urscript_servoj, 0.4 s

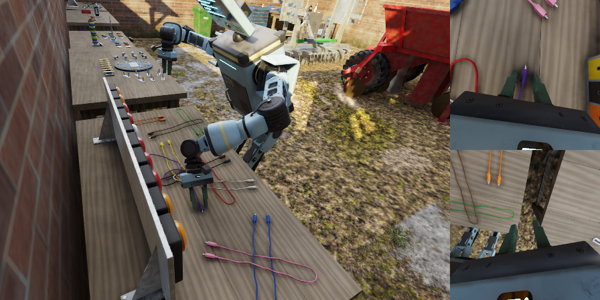R joints 128 75 -88 131 -81 95 -148, 377 -324 226, 8 2 -100, 42 -91 1, 32. L joints 114 57 -117 86 -121 78 -57, 530 524 17, 7 55 -83, 99 -14 0, 32. Torso joints 421. Base. Camera 792 1070 686, -44 -70 -57, -88 48 9
servoj([2.2345, 1.3099, -1.5350, 2.2842, -1.4121, 1.6641, -2.5872]) # right
rq_move(181) # right
servoj([1.9860, 0.9885, -2.0492, 1.5067, -2.1103, 1.3583, -0.9923]) # left
rq_move(181) # left
set_torso([0.421])
set_base([0.000, 0.000, 0.0000])

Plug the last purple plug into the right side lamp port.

servoj([2.2342, 1.3087, -1.5352, 2.2830, -1.4122, 1.6640, -2.5871]) # right
servoj([1.9785, 0.9866, -2.0493, 1.5024, -2.1135, 1.3505, -0.9879]) # left
set_base([0.000, 0.000, -0.0001])
